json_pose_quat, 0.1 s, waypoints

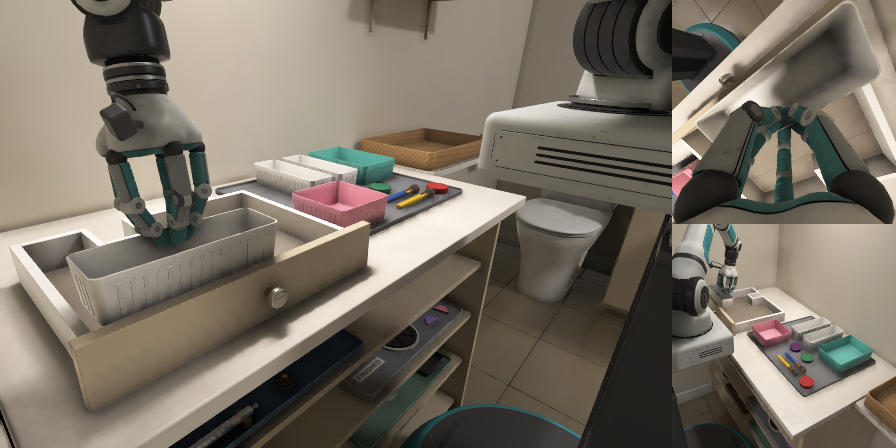R 393 509 917, -23 1 -97, 97 -1 -23, 12, tips 0 -11 145, 10 -2 147, 9 13 147, -9 13 147, -10 -2 146. Base. Camera -16 703 1103, 59 -71 -38, -76 -65 4
{"arm": {"position": [0.393, 0.509, 0.917], "rotation": [0.085, -0.706, -0.699, 0.078], "gripper": 0.012, "thumb": [0.000, -0.011, 0.145], "index": [0.010, -0.002, 0.147], "middle": [0.009, 0.013, 0.147], "ring": [-0.009, 0.013, 0.147], "little": [-0.010, -0.002, 0.146]}, "base": [0.000, 0.000, 0.000]}

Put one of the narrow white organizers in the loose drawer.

{"arm": {"position": [0.393, 0.509, 0.893], "rotation": [0.082, -0.704, -0.701, 0.086], "gripper": 0.000, "thumb": [0.000, -0.008, 0.144], "index": [0.007, 0.002, 0.145], "middle": [0.007, 0.009, 0.145], "ring": [-0.006, 0.008, 0.145], "little": [-0.008, 0.002, 0.144]}}
